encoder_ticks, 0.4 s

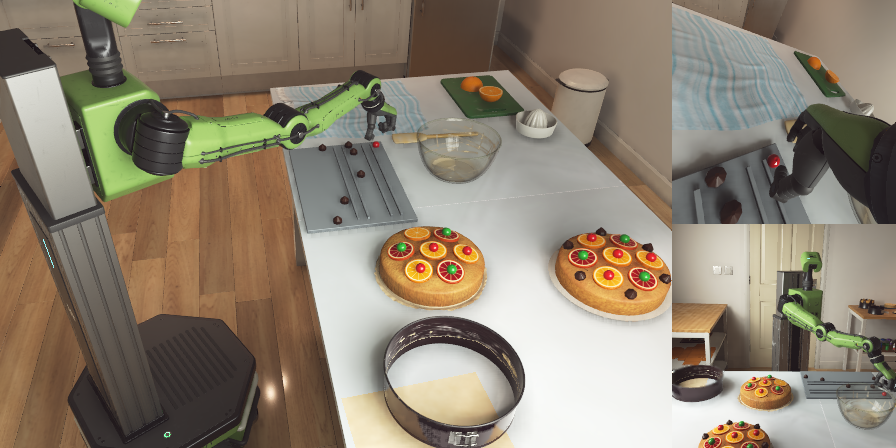R joints 69 -9 29 -64 -4, 765 -41 41, -5 0 -100, 98 21 -5, 26, tips 16 18 107, 16 75 108, 6 44 74, -10 40 66. Torso joints 537. Base. Camera -296 -1197 907, 49 63 -61, 79 -62 0
2838,1948,2373,1316,1999,26,16,18,107,16,75,108,6,44,74,-10,40,66,537,0,0,2048

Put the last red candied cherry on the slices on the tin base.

2837,1947,2364,1325,1996,24,16,22,107,17,71,108,6,44,74,-10,40,66,537,0,0,2048
